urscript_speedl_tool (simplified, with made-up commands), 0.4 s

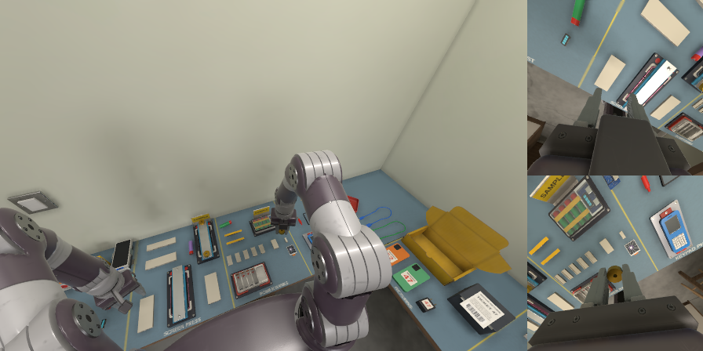R 76 722 421, 0 100 -1, 100 0 -7, 26. L -436 735 179, 0 100 1, 74 -1 68, 48. Base. Camera 887, 0 69 72, 100 0 0

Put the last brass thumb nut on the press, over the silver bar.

right: speedl(in_tool([0.001, -0.001, 0.000, 0.00, 0.00, 0.00]), a=5)
right: rq_move(199)
left: speedl(in_tool([0.117, -0.242, -0.022, -0.01, -0.02, -0.94]), a=5)
left: rq_move(126)
set_base([0.000, 0.000, 0.000])
